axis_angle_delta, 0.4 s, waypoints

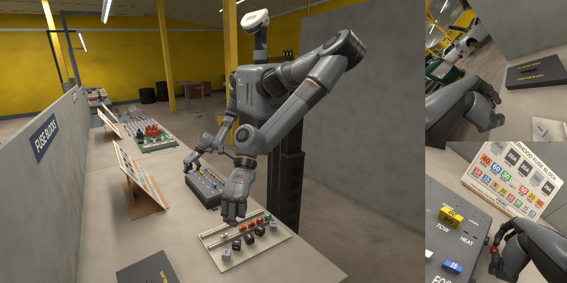R 422 -116 25, 4 3 -100, 100 8 4, 4, tips 17 30 107, 25 58 109, 6 44 66, -13 41 59. L 414 547 222, 1 0 -100, -64 -77 0, 20, tips 16 -28 124, 25 -65 125, 6 -65 125, -13 -41 67. Base. Camera 587 1027 626, -24 -91 -33, -96 28 -6

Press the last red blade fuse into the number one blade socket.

right position: 0.0 0.0 0.9; rotation: -0.92 0.40 0.00 0.5; gripper: 0.0; thumb: 0.1 0.3 -0.1; index: 0.0 -0.4 -0.2; middle: 0.0 0.0 0.0; ring: 0.0 0.0 0.0
left position: 0.0 0.0 0.0; gripper: 2.0; thumb: 0.0 0.0 0.0; index: 0.0 -0.1 0.1; middle: 0.0 0.0 0.1; ring: 0.0 0.0 0.0
base: 0.0 0.0 0.0
